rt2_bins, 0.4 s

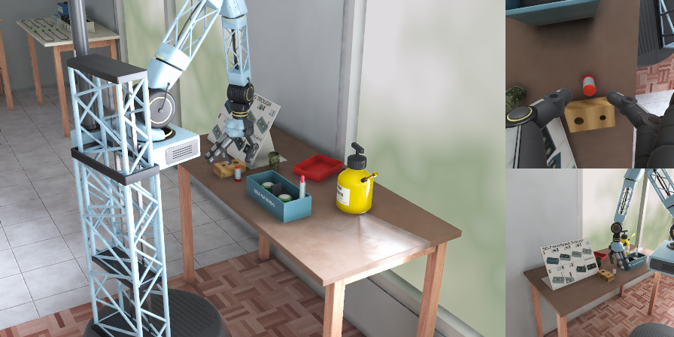R 468 4 879, -4 1 -100, -90 43 4, 54, tips 0 -40 176, 30 125 157, 0 38 178, -30 121 160. Base. Camera -1076 -1656 1855, 64 65 -41, 71 -70 0

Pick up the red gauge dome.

0 128 129 126 128 128 128 163 128 128 128 128 128 128 128 128 128 128 128 128 128 128 128
